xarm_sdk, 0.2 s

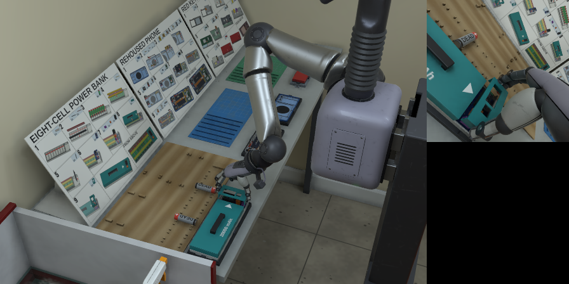R 334 -2 52, 1 0 -100, 100 0 1, 72, tips 12 -4 105, 20 80 105, 5 81 105, -8 36 46. Base. Camera -64 1010 1065, 33 -72 -61, -92 -40 -1
arm.set_servo_cartesian([334.3, -1.9, 52.5, 179.3, 0.0, 90.2])
arm.set_gripper_position(761)
arm.move_thumb(12.4, -3.9, 104.6)
arm.move_index(20.4, 80.5, 105.4)
arm.move_middle(5.3, 81.2, 105.1)
arm.move_ring(-8.2, 35.8, 46.5)
base.move(0.0, 0.0, 0.0)

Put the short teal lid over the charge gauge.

arm.set_servo_cartesian([332.0, -3.4, 51.4, 175.7, -0.2, 89.7])
arm.set_gripper_position(603)
arm.move_thumb(13.3, 27.9, 104.2)
arm.move_index(19.2, 62.9, 106.3)
arm.move_middle(4.9, 66.1, 104.4)
arm.move_ring(-8.1, 35.9, 46.4)
